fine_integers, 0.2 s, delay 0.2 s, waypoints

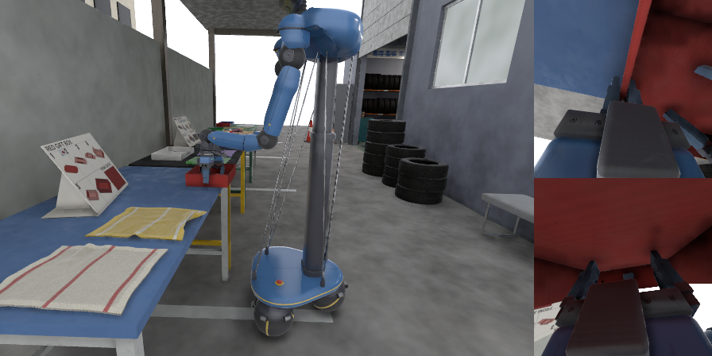R 469 -11 821, 4 67 -74, -100 6 0, 93. L 475 104 835, 1 13 -99, -6 -99 -13, 15. Base. Camera 195 1505 1232, -2 -97 -26, -100 1 3
46903,-1119,82108,-17286,18326,6720,9342,47510,10359,83541,-30125,840,-120,1545,0,0,0

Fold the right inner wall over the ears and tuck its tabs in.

46837,-1195,81501,-17341,18394,6662,9352,47513,10559,83341,-29820,837,-79,859,22,17,7
